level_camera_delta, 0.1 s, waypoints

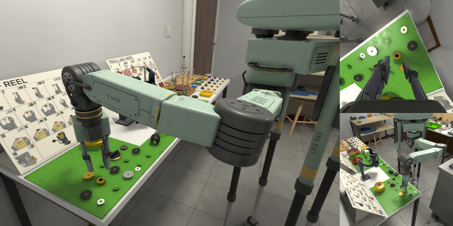R -203 361 461, 0 100 0, -86 0 -52, 32. Base. Camera 431, 0 41 91, 100 -1 0

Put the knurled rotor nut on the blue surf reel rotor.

R503517492500500500499 B500501500
